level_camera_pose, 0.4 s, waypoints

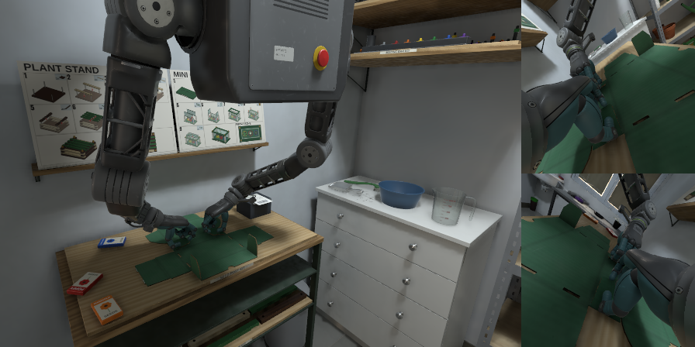R -169 546 1005, -19 97 -15, -76 -25 -60, 14, tips 17 28 106, 17 69 108, 6 44 74, -10 40 66. L -260 547 924, 19 97 14, -76 24 -60, 14, tips 17 -28 105, 17 -70 108, 6 -44 74, -10 -41 66. Base. Camera 1446, 1 29 96, 100 -2 0
R458636501481597485424475440014t500500500i500500500m500500500r500500500 L435637481519597514424524440014t500500500i500500500m500500500r500500500 B500500500

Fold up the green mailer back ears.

R459634502481597486423477440026t499489502i500504499 L434634480518597513423522440026t499512503i499498500
